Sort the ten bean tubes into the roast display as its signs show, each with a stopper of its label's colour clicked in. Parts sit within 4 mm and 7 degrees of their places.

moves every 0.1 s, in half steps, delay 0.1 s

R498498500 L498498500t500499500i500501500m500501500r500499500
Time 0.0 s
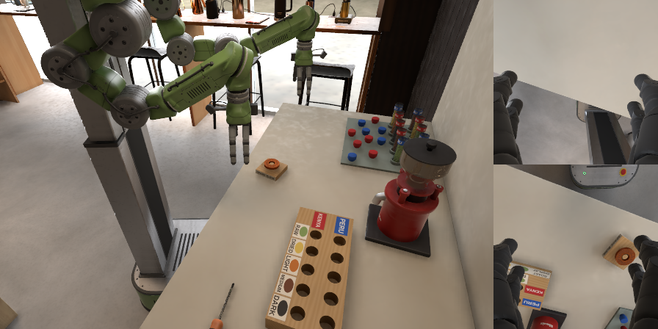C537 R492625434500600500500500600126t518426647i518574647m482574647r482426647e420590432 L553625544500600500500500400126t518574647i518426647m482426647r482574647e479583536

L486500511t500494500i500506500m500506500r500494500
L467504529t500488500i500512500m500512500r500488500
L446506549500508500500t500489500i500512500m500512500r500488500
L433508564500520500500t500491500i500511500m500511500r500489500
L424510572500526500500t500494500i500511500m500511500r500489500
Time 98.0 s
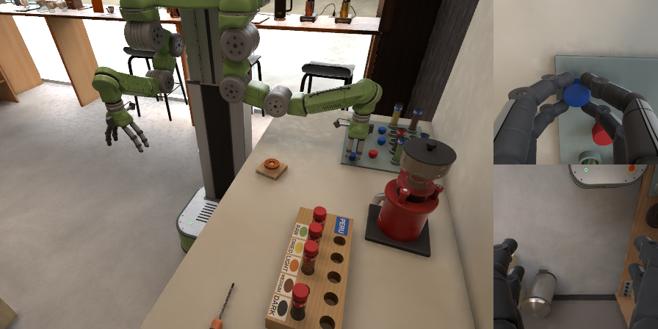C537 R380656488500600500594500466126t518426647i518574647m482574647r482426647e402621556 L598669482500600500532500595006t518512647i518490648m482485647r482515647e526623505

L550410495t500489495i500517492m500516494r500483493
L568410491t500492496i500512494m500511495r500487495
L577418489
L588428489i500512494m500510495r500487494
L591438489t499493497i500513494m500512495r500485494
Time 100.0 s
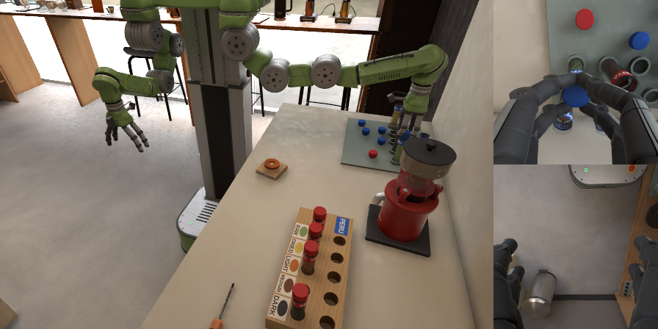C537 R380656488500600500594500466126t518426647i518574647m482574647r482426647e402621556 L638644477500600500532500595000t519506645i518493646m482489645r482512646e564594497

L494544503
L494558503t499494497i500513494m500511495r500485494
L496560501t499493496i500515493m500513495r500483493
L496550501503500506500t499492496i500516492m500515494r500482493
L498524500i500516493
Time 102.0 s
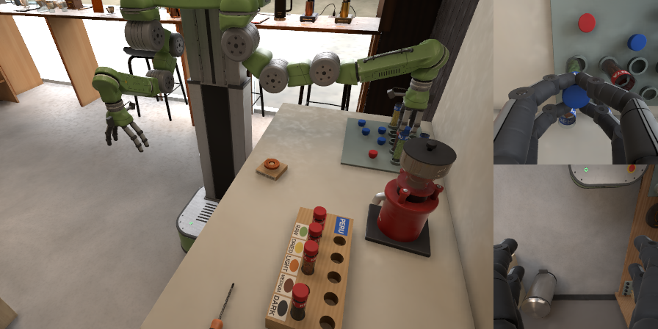C537 R380656488500600500594500466126t518426647i518574647m482574647r482426647e402621556 L635640475500600500532500595000t520506645i518493646m482489645r482512646e562591496

L419496436
L412496431500502502500
L411496429e444514474
L411496428500502502500
L411496428
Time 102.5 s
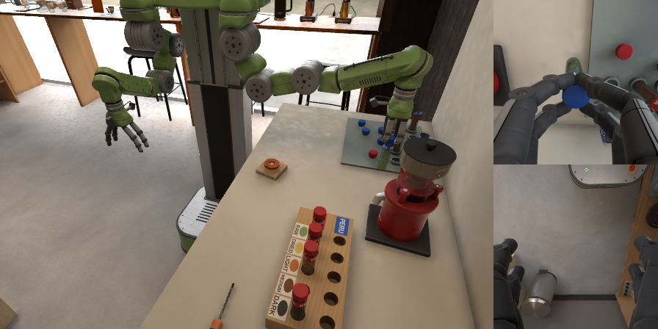C537 R379656488500600500594500466126t518426647i518574647m482574647r482426647e402621556 L615639458501600500532500595000t520506645i518493646m482489645r482512646e547596490

L413494427498502502500
L412492425498504502500
L414490423
L417488420500502502500
L421486417500502500500e470496463
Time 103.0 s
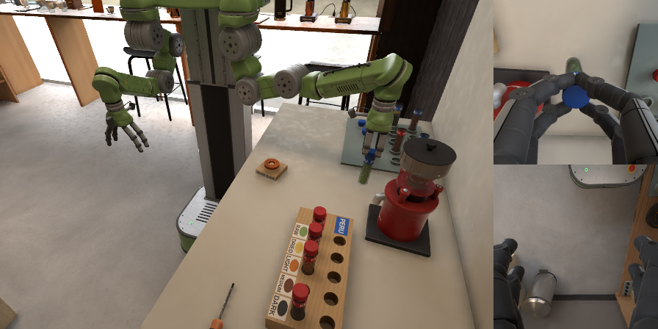C537 R379656488500600500594500466126t518426647i518574647m482574647r482426647e402621556 L592638438501600500535500594000t520506645i518493646m482489645r482512646e533596484

L425484417500504500500e476500460
L429482414
L436478410498502502500
L442480407498502502500e491480443
L447482404498502500500e493488434
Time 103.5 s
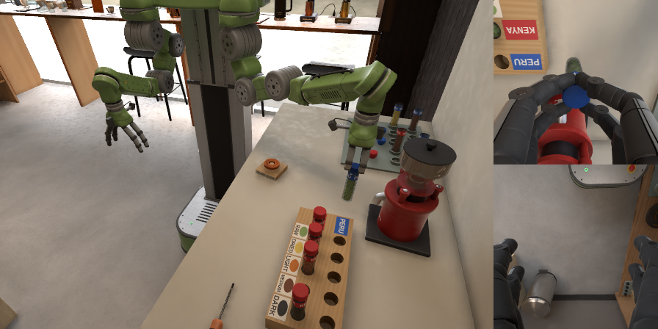C537 R379656487500600500594500466126t518426647i518574647m482574647r482426647e402621556 L573634414500600501537499593000t520506645i518493646m482489645r482512646e527592472

L453486401498502500500
L459492404498502500500
L465500411498502498500
L471506424
L478512439
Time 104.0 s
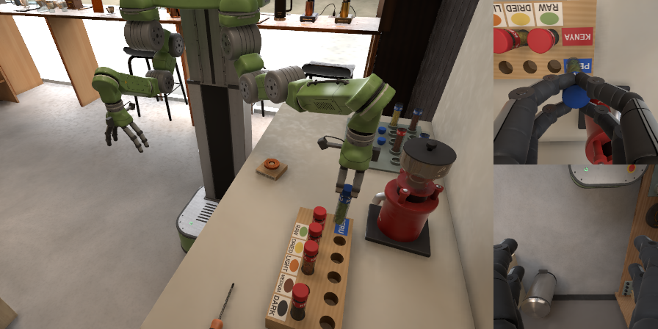C537 R379656487500600500594500466126t518426647i518574647m482574647r482426647e402621556 L561632388500600501538499592000t520506645i518493646m482489645r482512646e526586454

L486512460
L493506485
L500500500
hold
hold
